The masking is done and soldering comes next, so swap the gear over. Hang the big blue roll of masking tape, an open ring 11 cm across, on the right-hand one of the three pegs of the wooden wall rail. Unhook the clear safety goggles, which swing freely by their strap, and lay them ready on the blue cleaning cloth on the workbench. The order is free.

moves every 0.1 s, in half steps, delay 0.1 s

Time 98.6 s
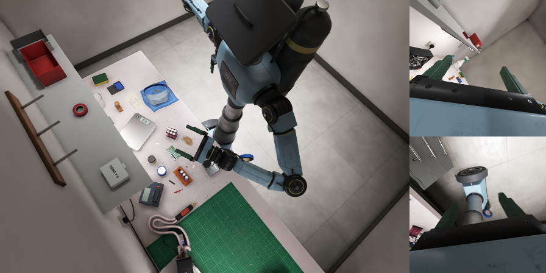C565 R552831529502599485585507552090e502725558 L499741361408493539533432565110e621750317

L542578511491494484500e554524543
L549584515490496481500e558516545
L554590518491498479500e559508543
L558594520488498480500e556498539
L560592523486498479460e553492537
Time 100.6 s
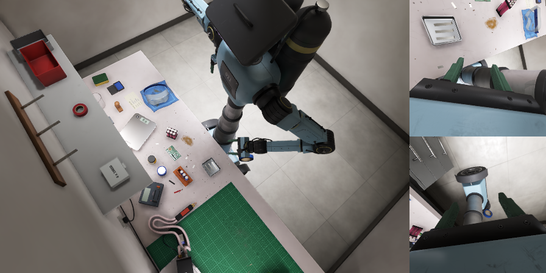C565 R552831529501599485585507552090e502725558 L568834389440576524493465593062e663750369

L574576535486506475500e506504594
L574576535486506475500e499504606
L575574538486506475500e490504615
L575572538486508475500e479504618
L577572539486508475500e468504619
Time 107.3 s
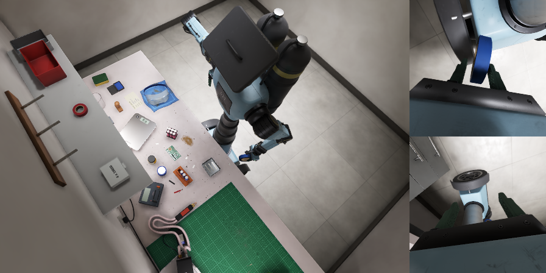C565 R552868529501599485585507552090e502762558 L619937410476597500498500600046e640810402

hold
L500500500500500500494
L500500500500500500494
L500500500500500500494
L500500500500500500494
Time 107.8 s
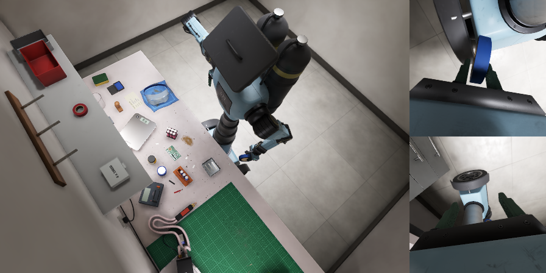C565 R552869529501599485585507552090e502762558 L619937410476597500498500600031e640810402

L500500500500500500494
L500500500500500500494
L500500500500500500494
hold
L500500500500500500494
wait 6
R500498500 L502498501
R500488500e500488500 L502488501e498488499
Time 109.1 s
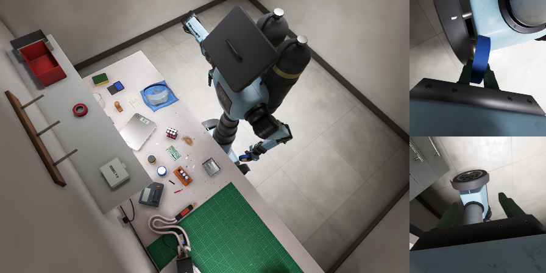C565 R552868529501599485585507552090e502762558 L619937410476597500498500600025e641810402

R500474500e500474500 L499474502e498474499
R500462500e500462500 L500462500e499462502
R500454500e500454500 L498454499e505452507
R500448500e499448502 L500446500e511446513
R500454500e500454500 L500452500e507452508
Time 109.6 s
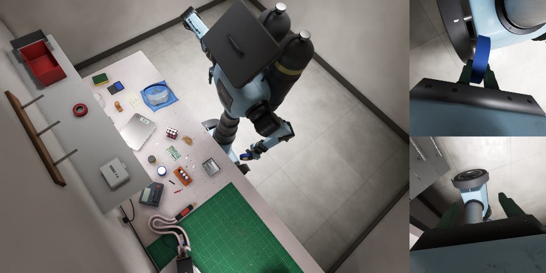C565 R552859529501599485585507552090e502751559 L619928410476597500498500600025e642799404

R500460500e500460500 L500458500e502458501
R500464500e500464500 L500464500e497464496
R501462498e500462500 L500462500e499462497
R501462498e500462500 L500460500e501460498
R500460500e500460500 L500460500e500460500
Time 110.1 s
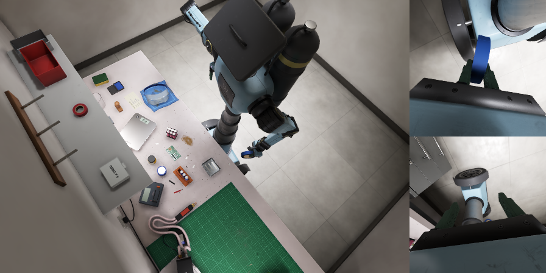C565 R552847529502599485585507552090e502740559 L619916410476597500498500600025e642788404

R500462500e500460500 L500462500e498462499
R500462500e500460500 L500462500e498460499
R500460500e500458500 L500458500e502458501
R500460500e500460500 L500460500e500460500
R500462500e498462499 L500462500e497462496
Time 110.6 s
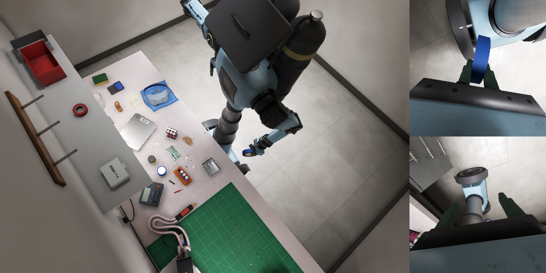C565 R552836529502599485585507552090e503729559 L619905410476597500498500600025e642777404

R500470500e499470497 L500470500e491470488
R500482500e501482498 L500482500e491482488
Le495494493
hold
hold
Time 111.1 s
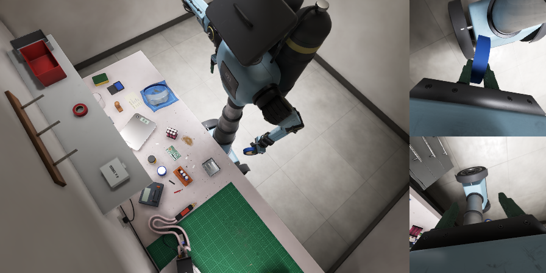C565 R552831529501599485585507552090e503725558 L619900410476597500498500600025e640773402

hold
R496500491499496502500 L496486498503500504500
R493502480497492505500 L490470497507502508500
R488504464494484511500 L485452494510502515500
R483504452492478514500 L477438492514502521500
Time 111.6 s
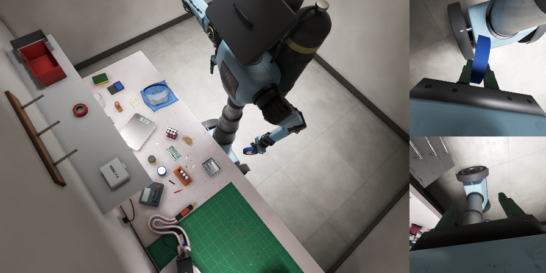C565 R551831526500599484582510556090e503727558 L617896409472596503499497600025e647768399

R478504443490474515500 L473426492516502525500
R479504439489472517500 L468420492518502526500
R477506438490470519500 L466418491518502526500
R476506439491470520500 L465418490519502524500
R475506441492472519500 L463418489521502525500
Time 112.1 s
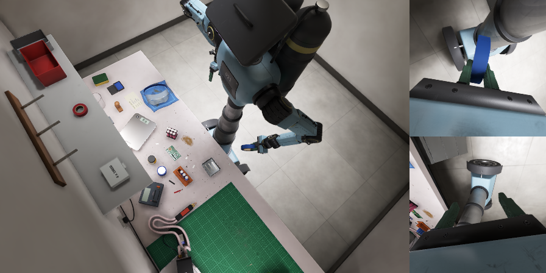C565 R545833510489596473562527573090e502734555 L610875407452586518503481598025e658758374

R476506444492472519500 L459418487521500525500
R475506446492470519500 L457418483519500524500
R473508449493470521500 L455418483519498524500
R474508452493470521500 L450422482518498521500
R475508454494472520500 L447426480519498519500
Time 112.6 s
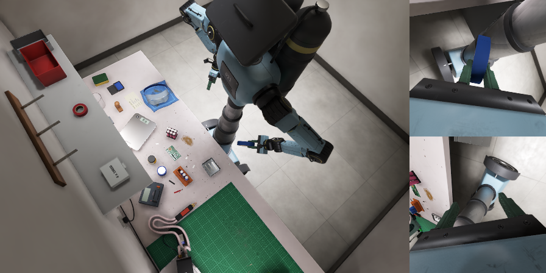C565 R538835495481591463533542585090e501742552 L599852404435569532509464593025e655751349

R474508456496472520500e487522482 L444428477519496519500
R472508460498472521462 L443430476518494517500
R470506463498472521500 L438436476517492514500
R472506464497472523500 L435442477518490512500
R470504463498472524500 L428448477519490510500
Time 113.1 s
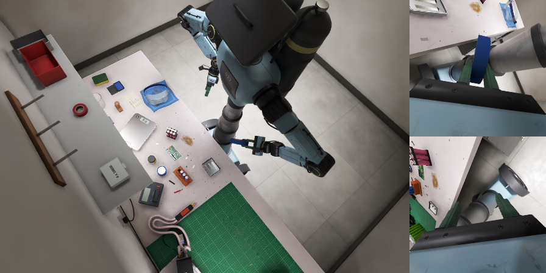C565 R531837483475585454500548588063e499747547 L583833397424552539510450586025e649746335

R469498461498474524500 L424452482519490508500
R467492452496474525500 L418460488520488506500
R467486448494474524500 L415468493521486507500
R467480444493476526500 L414476499521484507500e489536517
R468476437493476526500 L411482504522484505500e490544527
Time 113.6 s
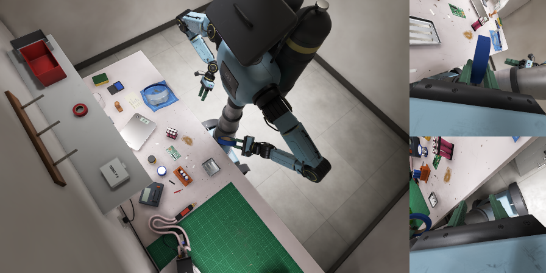C565 R522835471469576444467547582052e496750544 L561822394417539539505435576025e644750333

R466470432491476525500 L411488509521484502500
R465466429489476524500e477506476 L412492512521484502500
R466462425488476526500 L415498515521484502500
R465460422488476526500 L414502517521486502500
R467456418488478526500 L414506520520486501500
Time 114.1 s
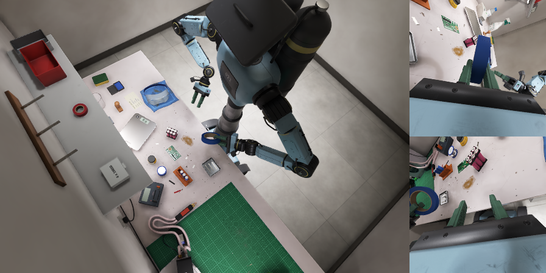C565 R513827451466563430439542567052e490752537 L537820397410529533497421561025e638766344

R467454418488478526500 L418508522520484501500
R470456425488480523500 L424508523518486501500
R475460437490484519500 L432508520515488501500
R483470452493488512500 L449508514512490502500
R489480469496492507500 L467506510509494500500
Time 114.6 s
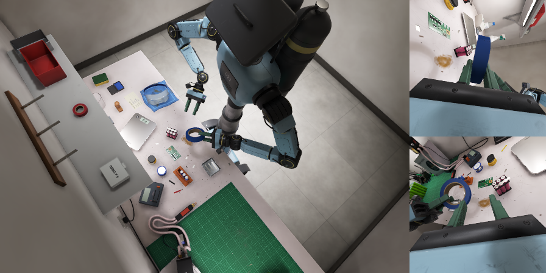C565 R505815431468548418420533550052e485753530 L516822402406523526491411546025e628779358

R494490486497496505500 L486502506
hold
hold
hold
R497508489e492506485
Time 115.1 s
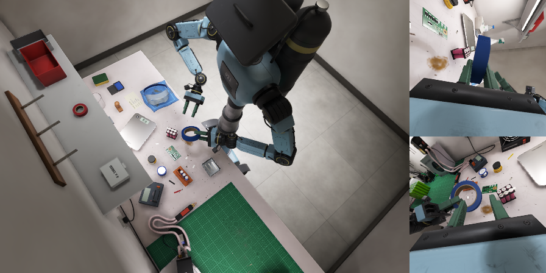C565 R503813429469546417418531548052e484753529 L513822403406522525490410543025e627780360

R494516477
R490522463
R490528456
R488532455499502502500
R489532458
